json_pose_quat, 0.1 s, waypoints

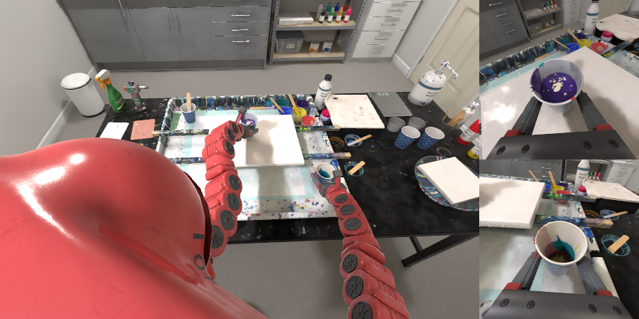R 751 168 58, 64 58 -50, 67 -74 0, 59. L 697 513 139, 79 21 -58, 26 -97 0, 59. Camera 141 53 818, 46 43 -78, 68 -73 0
{"right": {"position": [0.751, 0.168, 0.058], "rotation": [0.179, -0.809, -0.310, -0.466], "gripper": 0.059}, "left": {"position": [0.697, 0.513, 0.139], "rotation": [0.060, -0.881, -0.115, -0.456], "gripper": 0.059}}

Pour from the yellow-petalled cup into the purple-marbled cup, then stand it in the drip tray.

{"right": {"position": [0.750, 0.169, 0.059], "rotation": [0.177, -0.811, -0.311, -0.463], "gripper": 0.057}, "left": {"position": [0.696, 0.514, 0.139], "rotation": [0.062, -0.879, -0.115, -0.458], "gripper": 0.057}}
